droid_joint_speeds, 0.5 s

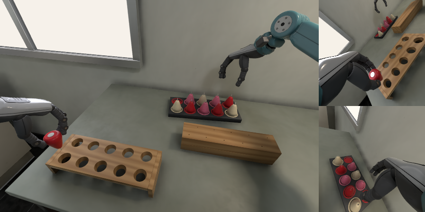R joints 106 60 -78 64 97 -72 1, 622 -434 165, -10 20 -97, 99 12 -8, 66, tips 15 6 125, 22 87 126, 4 87 125. L joints 79 50 -48 115 78 -81 14, 513 169 144, -1 -3 -100, -72 70 -2, 33, tips 15 -22 124, 23 -71 125, 6 -71 125. Torso joints 215. Base. Head -16 38. Camera 190 -24 441, 76 -22 -61, -28 -96 0

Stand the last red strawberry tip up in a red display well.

[-0.06, -0.03, 0.11, 0.09, 0.30, -0.15, 0.61, 0.30, 0.000, 0.000, 0.000, 0.000, 0.000, 0.000, 0.000, 0.000, 0.000, 0.07, -0.24, 0.23, -0.32, 0.34, 0.14, 0.14, 0.81, 0.000, 0.000, 0.000, 0.000, 0.000, 0.000, 0.000, 0.000, 0.000, 0.000, 0.000, 0.000, 0.000, 0.00, 0.00]
